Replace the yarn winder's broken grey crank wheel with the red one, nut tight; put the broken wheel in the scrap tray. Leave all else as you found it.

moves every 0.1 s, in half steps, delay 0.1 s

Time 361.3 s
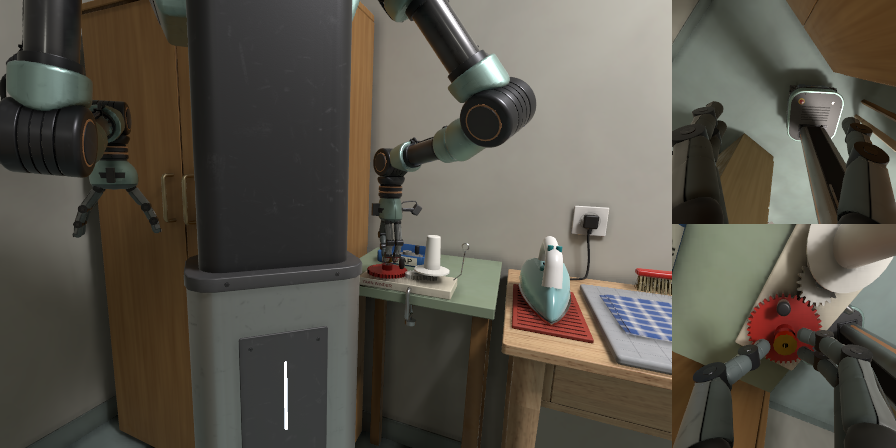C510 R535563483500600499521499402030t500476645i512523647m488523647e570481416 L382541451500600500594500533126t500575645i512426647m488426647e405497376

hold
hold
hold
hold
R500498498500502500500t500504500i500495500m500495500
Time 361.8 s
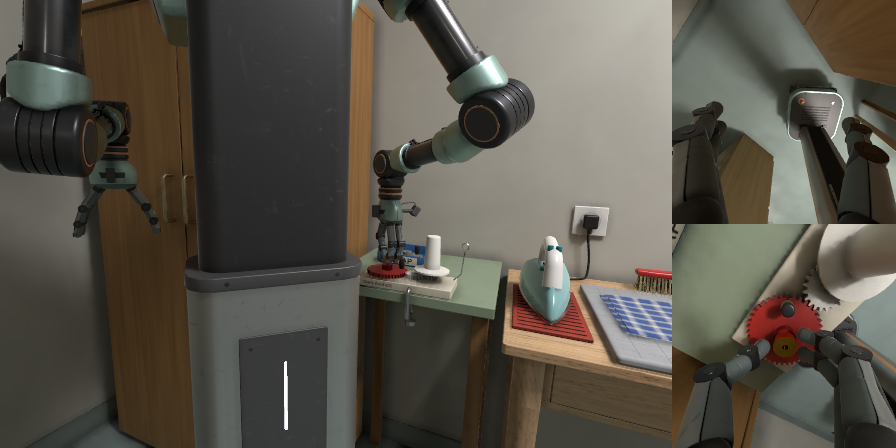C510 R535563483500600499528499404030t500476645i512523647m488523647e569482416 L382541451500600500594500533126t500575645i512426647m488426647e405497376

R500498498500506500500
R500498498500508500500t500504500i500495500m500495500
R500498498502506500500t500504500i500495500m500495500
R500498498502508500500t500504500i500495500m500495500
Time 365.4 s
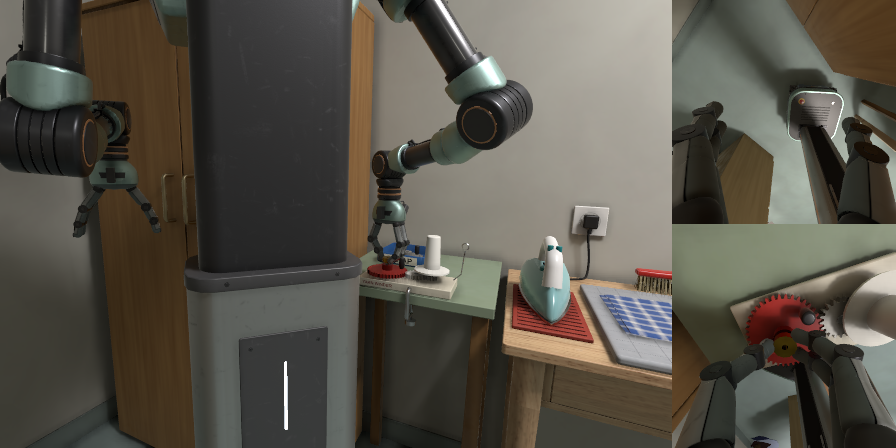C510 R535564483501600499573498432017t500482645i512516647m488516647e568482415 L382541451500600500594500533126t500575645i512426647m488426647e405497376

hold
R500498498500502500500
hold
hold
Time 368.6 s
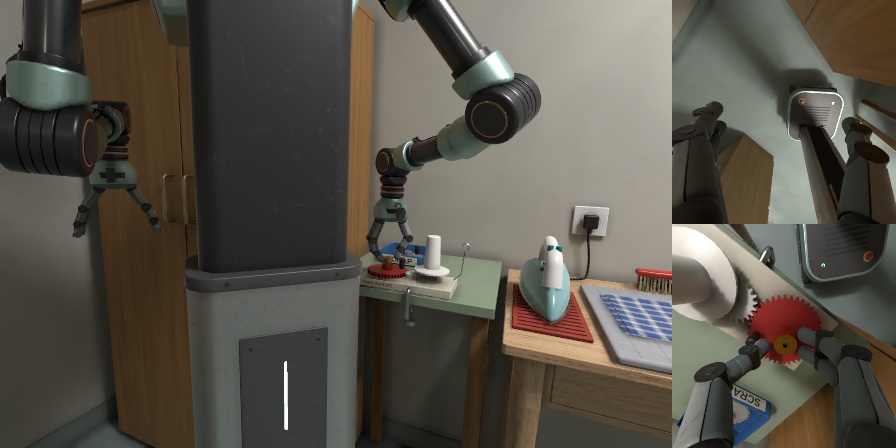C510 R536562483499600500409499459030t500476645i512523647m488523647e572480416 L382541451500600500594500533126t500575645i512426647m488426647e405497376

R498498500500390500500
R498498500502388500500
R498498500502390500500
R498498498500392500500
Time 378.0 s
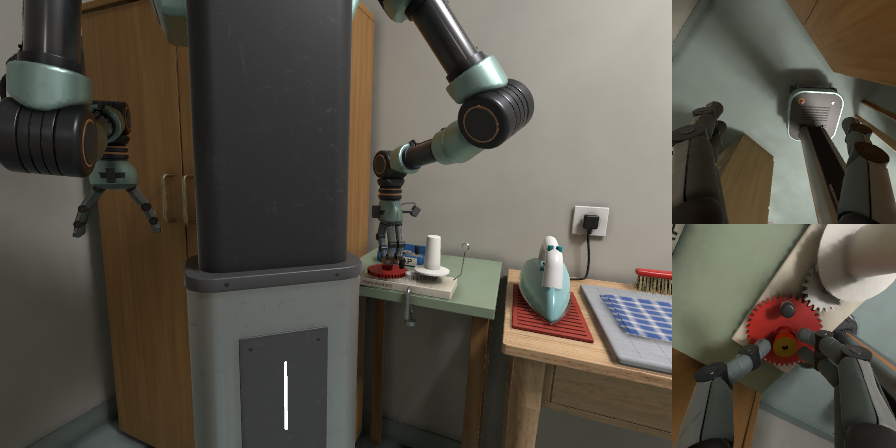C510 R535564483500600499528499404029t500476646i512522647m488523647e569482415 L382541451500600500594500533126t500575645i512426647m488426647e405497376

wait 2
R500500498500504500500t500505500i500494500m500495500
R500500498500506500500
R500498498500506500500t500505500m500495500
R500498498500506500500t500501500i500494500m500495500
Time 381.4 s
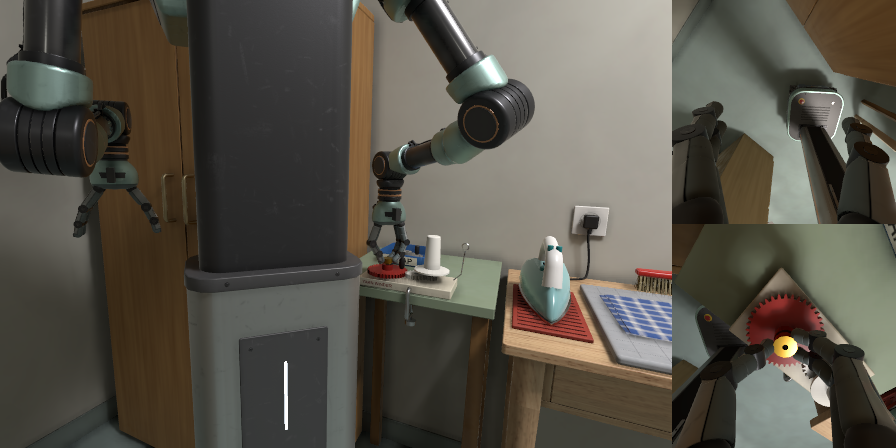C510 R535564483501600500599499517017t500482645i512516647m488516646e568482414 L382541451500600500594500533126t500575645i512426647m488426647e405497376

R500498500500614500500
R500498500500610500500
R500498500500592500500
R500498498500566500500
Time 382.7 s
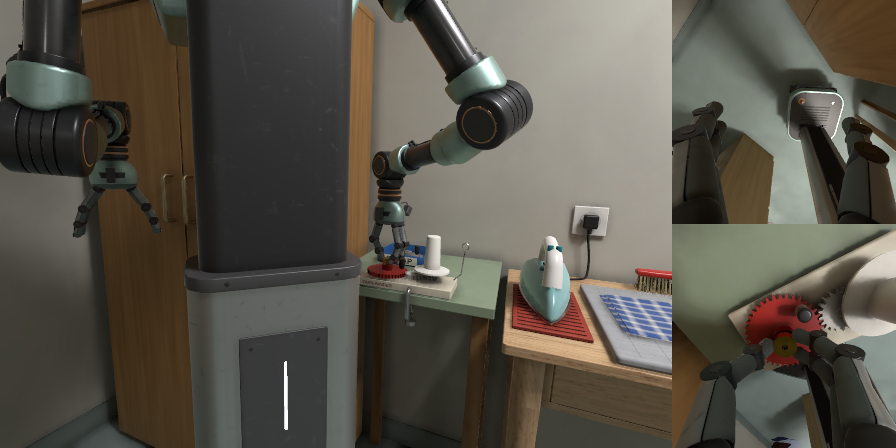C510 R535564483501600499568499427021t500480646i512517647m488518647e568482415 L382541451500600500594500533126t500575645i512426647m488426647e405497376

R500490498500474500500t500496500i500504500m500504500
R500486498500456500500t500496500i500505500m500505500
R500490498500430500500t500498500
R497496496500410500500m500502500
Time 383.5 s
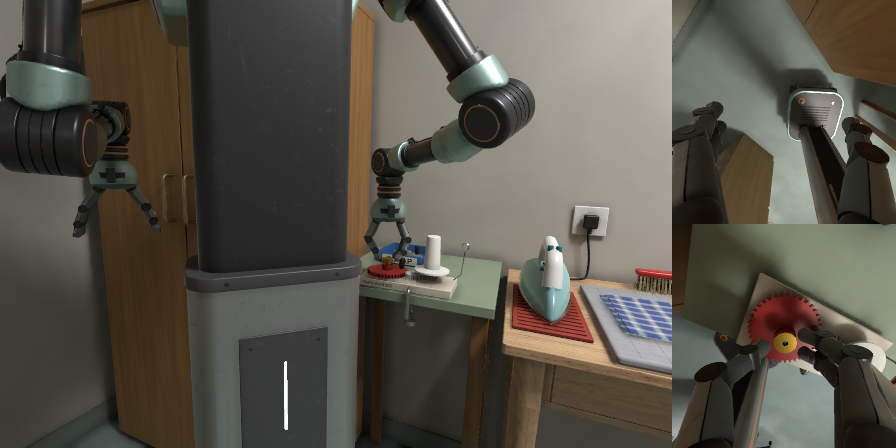C510 R535562482502600500598498521030t500476646i512523647m488523647e569482414 L382541451500600500594500533126t500575645i512426647m488426647e405497376

R500498498500398500500
R502498498500400500500
R502498498500398500500
R502498498500402500500
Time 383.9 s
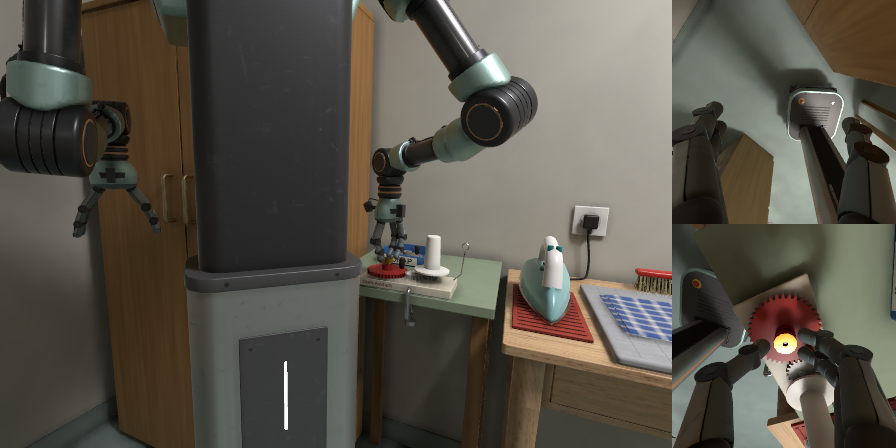C510 R535562482501600501565499576030t500476646i512523647m488523647e569481414 L382541451500600500594500533126t500575645i512426647m488426647e405497376

R500498498500414500500
R500500498500430500500
R500506498500452500500
R500512498500468500500
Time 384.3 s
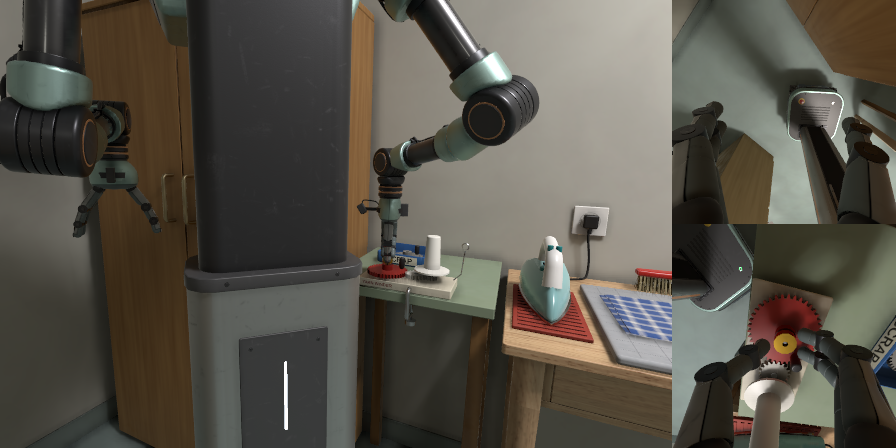C510 R535563482500600501510499599030t500476646i512523647m488523647e570481414 L382541451500600500594500533126t500575645i512426647m488426647e405497376

R500508498500484500500
hold
hold
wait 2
Rt500506500i500494500m500495500
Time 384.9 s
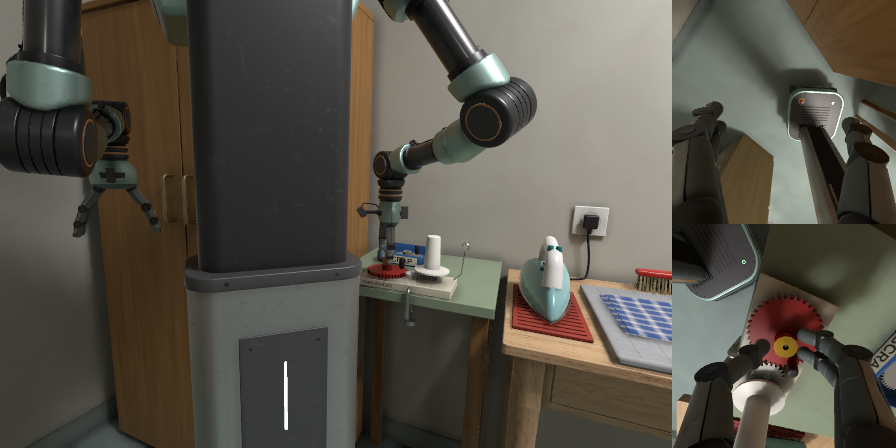C510 R535564482500600501503499600030t500476646i512523647m488523647e569481414 L382541451500600500594500533126t500575645i512426647m488426647e405497376

hold
Rt500506500i500494500m500495500
Rt500506500i500494500m500495500
Rt500502499i500498499m500499499
Rt500515494i500489496m500489496
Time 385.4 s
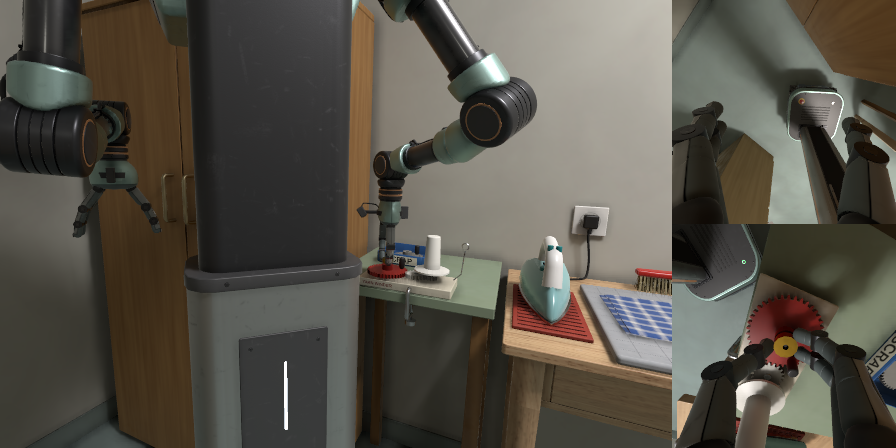C510 R535564482500600501503499600019t500482646i512518647m488518647e569481414 L382541451500600500594500533126t500575645i512426647m488426647e405497376

Rt500527485i500479490m500479491
Rt500535479i500472486m500472487
R500498500502510500500
R502498500502530500500
R502496500500558500500
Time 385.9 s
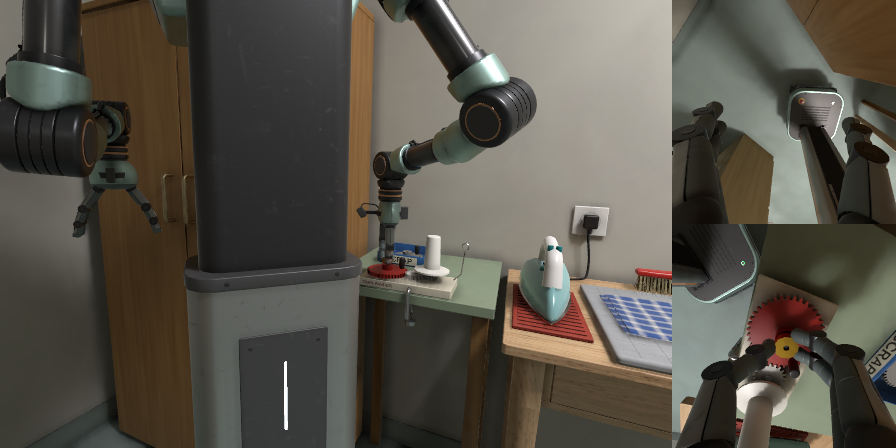C510 R535564482500600501509498600015t500484645i512516646m488517646e569482414 L382541451500600500594500533126t500575645i512426647m488426647e405497376

R502496500500582500500
R500498500500598500500
R502498500500602500500
R502496500500606500500
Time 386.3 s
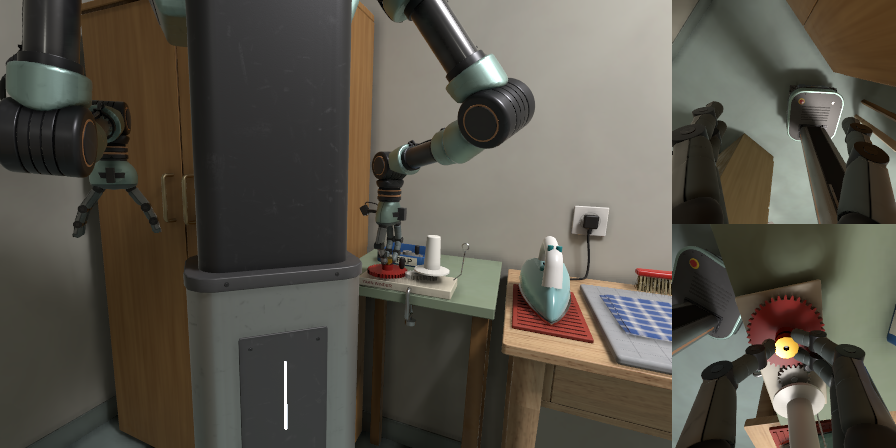C510 R535564482501600501571499571015t500484645i512516646m488517646e568482414 L382541451500600500594500533126t500575645i512426647m488426647e405497376

R502496500500604500500
R502498500500604500500
R502498500500606500500
R502496498500600500500
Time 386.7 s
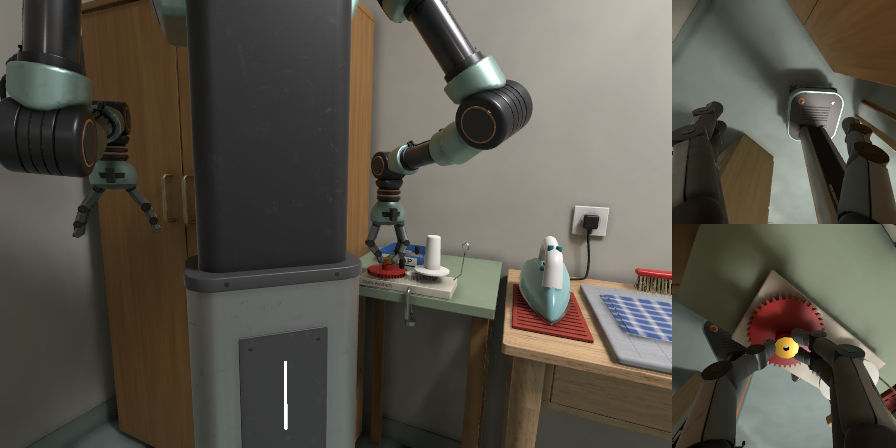C510 R535564483501600500600499503015t500484645i512515646m488517646e567483414 L382542451500600500594500533126t500575645i512426647m488426647e405497376

R502496498500586500500
R502498498498572500500
R501496496500562500500
R501496496500552500500
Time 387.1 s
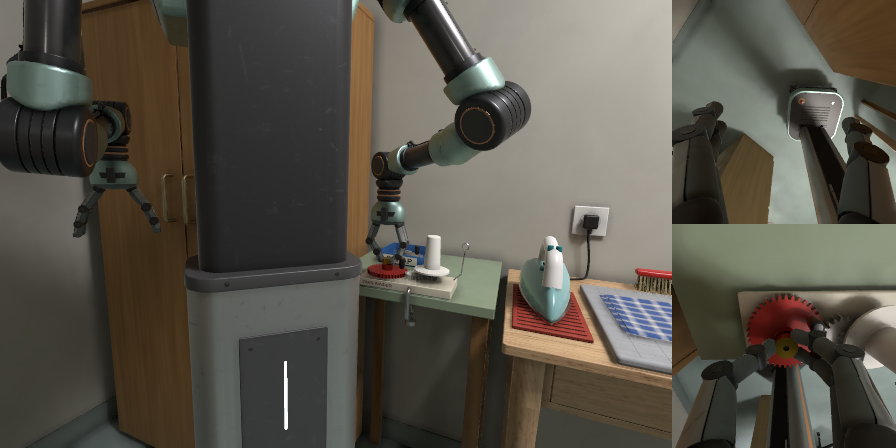C510 R535564483501600499587498450015t500484645i512515646m488517646e567483415 L382542451500600500594500533126t500575645i512426647m488426647e405497376

R501498496500542500500
R501496496500536500500
R499496494500532500500
R499498494500524500500i500477489m500472486
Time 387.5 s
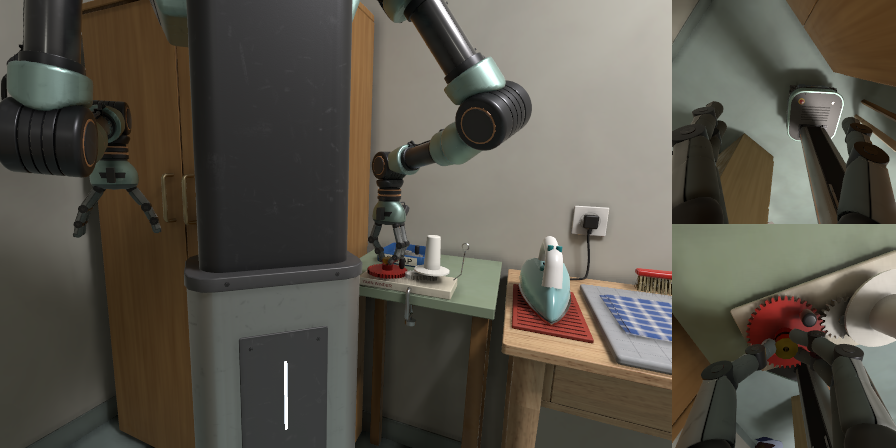C510 R535564483501600499571499430015t500484645i512514646m488517646e568483415 L382541451500600500594500533126t500575645i512426647m488426647e405497376

hold
hold
hold
hold
hold
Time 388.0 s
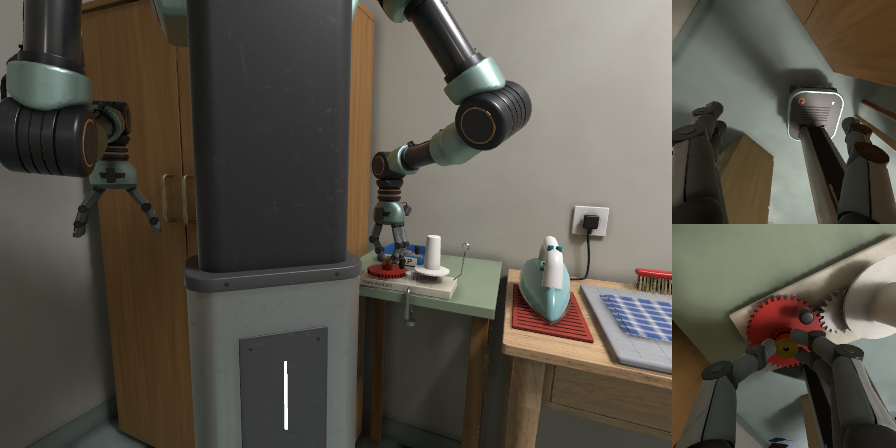C510 R535564483501600499568499427015t500484645i512515646m488517646e568483415 L382542451500600500594500533126t500575645i512426647m488426647e405497376

R499496496500500502500t500518492i500487495m500485494
R499496494500498502500t500501500i500499500m500499500
R499498494500496500500t500498500i500501500m500501500
R499496496500496500500t500498500i500503500m500503500
R499486496t500498500i500504500m500504500
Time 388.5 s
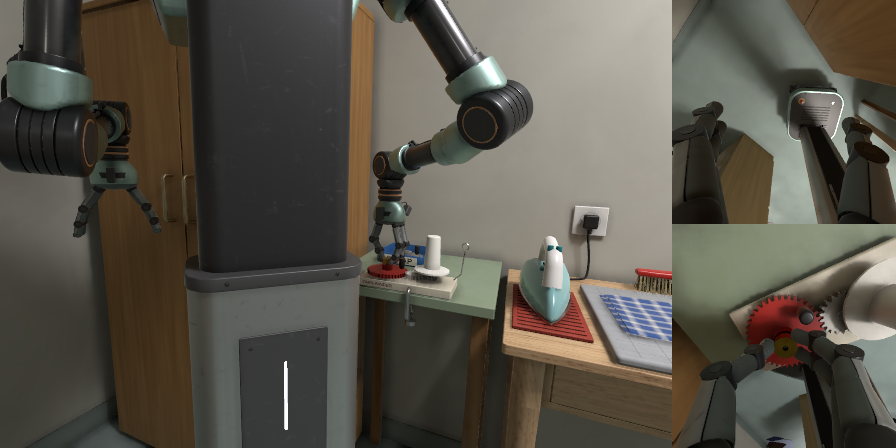C510 R535564483501600499570499429020t500480645i512516646m488519647e568482415 L382541451500600500594500533126t500575645i512426647m488426647e405497376

R500472498500498500500t500494500i500509500m500507500
R499450496500494500500t500492500
R499432496500488500500t500494500
R499416490500478500500
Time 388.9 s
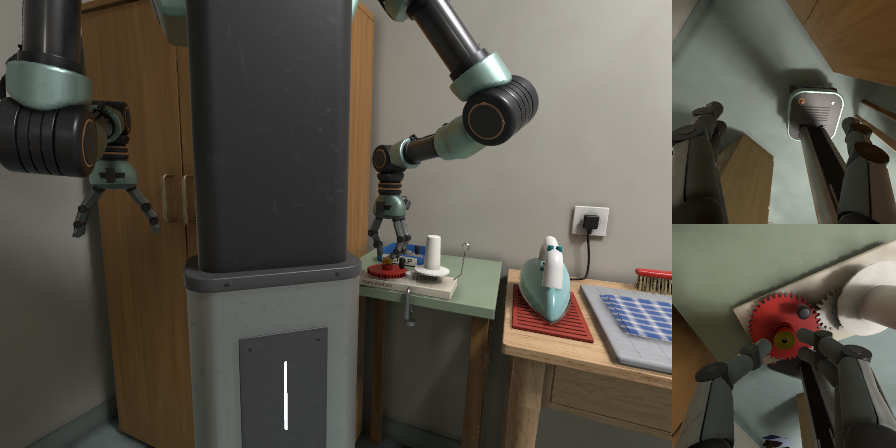C510 R535559483501600499572499430031t500475645i512523647m488524647e572480416 L382542451500600500594500533126t500575645i512426647m488426647e405497376

R495414480500472502500
R490434459500470502500
R486460441500472502500
R486490445500478500500
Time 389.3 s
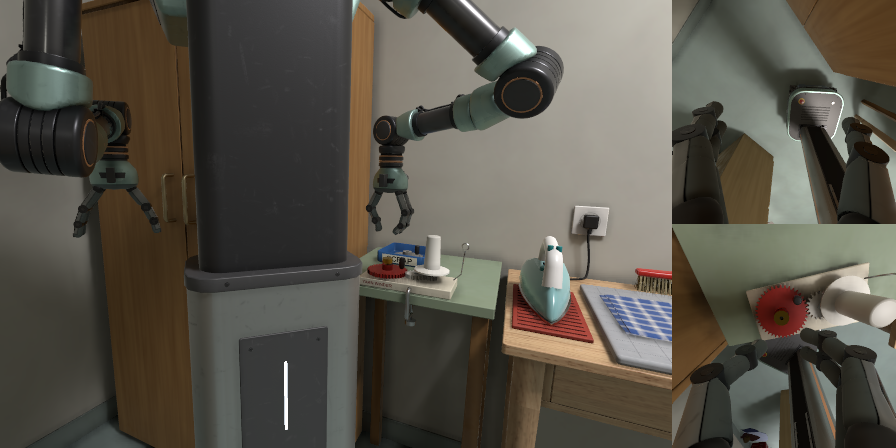C510 R534543479500600500583500445036t500473645i512526647m488526647e586466421 L382541451500600500594500533126t500575645i512426647m488426647e405497376

R491510465500488500500
R496512482500494500500
hold
hold
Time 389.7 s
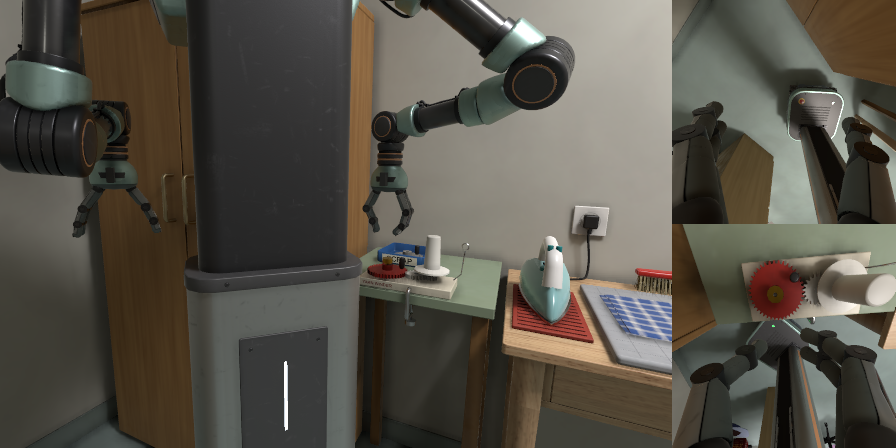C510 R532543471500600500589500454036t500473645i512526647m488526647e586465415 L382541451500600500594500533126t500575645i512426647m488426647e405497376

hold
hold
hold
hold
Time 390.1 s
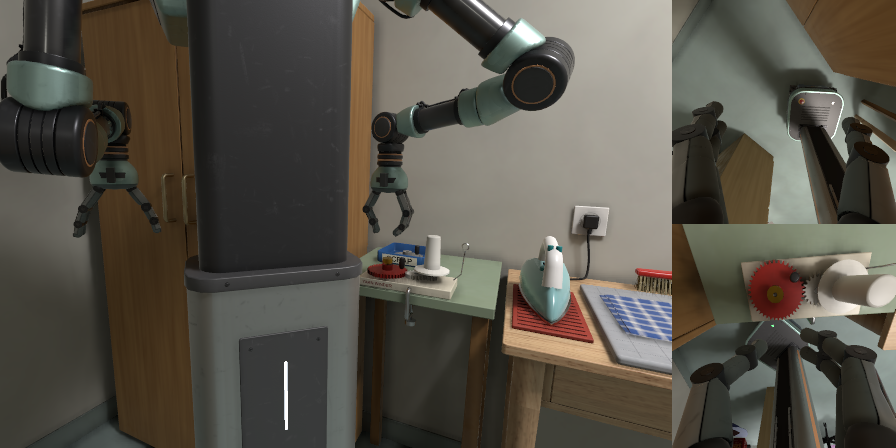C510 R533543471500600500589500454036t500473645i512526647m488526647e586465415 L382541451500600500594500533126t500575645i512426647m488426647e405497376

hold
hold
hold
hold
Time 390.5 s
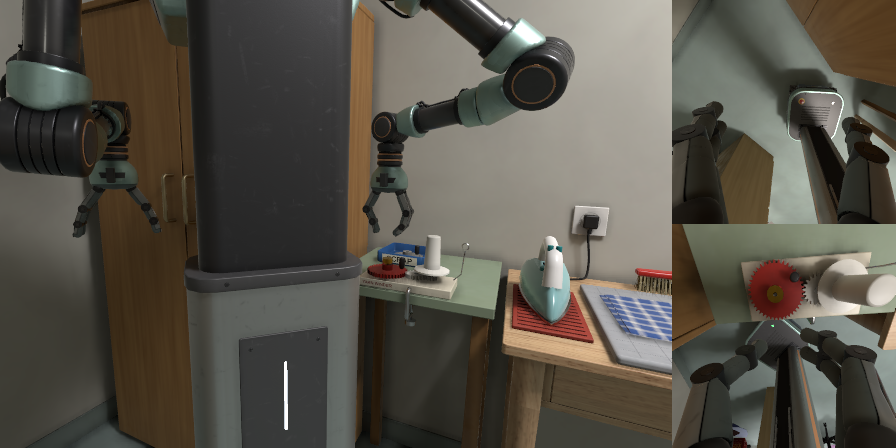C510 R532543471500600500589500454036t500473645i512526647m488526647e586465415 L382541451500600500594500533126t500575645i512426647m488426647e405497376

hold
hold
hold
hold
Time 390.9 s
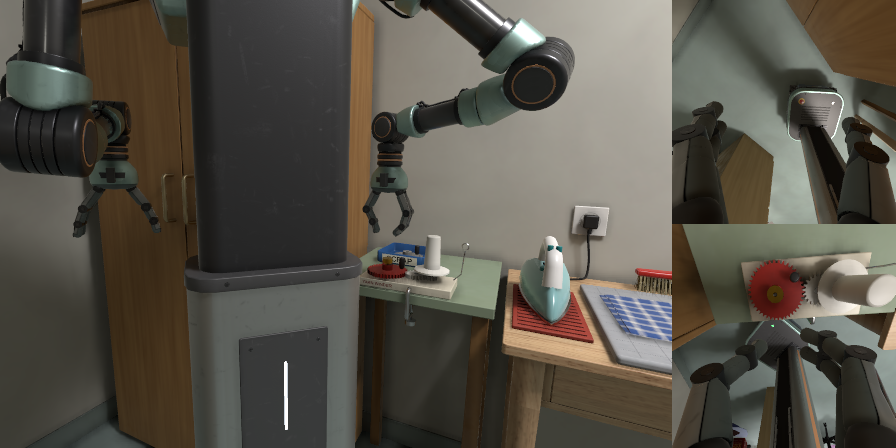C510 R532543471500600500589500454036t500473645i512526647m488526647e586465415 L382541451500600500594500533126t500575645i512426647m488426647e405497376

done
